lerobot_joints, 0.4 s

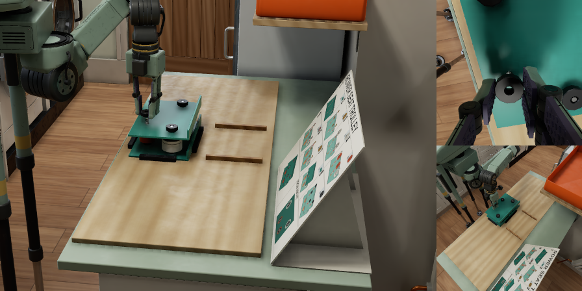R joints -59 115 58 135 50 92 -155, 481 -97 116, 0 0 -100, 95 -32 0, 27. Torso joints 619. Base. Camera 617 -1783 796, 2 91 -42, 100 -2 2
{"j1.pos": -59.2, "j2.pos": 115.1, "j3.pos": 58.5, "j4.pos": 134.9, "j5.pos": 50.4, "j6.pos": 91.8, "j7.pos": -154.8, "grip.pos": 22, "t1.pos": 618.8, "forward.pos": 0.0, "left.pos": 0.0, "turn_left.pos": 0.0}

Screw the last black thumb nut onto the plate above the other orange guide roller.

{"j1.pos": -59.8, "j2.pos": 114.5, "j3.pos": 60.2, "j4.pos": 136.6, "j5.pos": 52.4, "j6.pos": 90.6, "j7.pos": -154.7, "grip.pos": 16, "t1.pos": 618.9, "forward.pos": -0.1, "left.pos": 0.0, "turn_left.pos": 0.0}
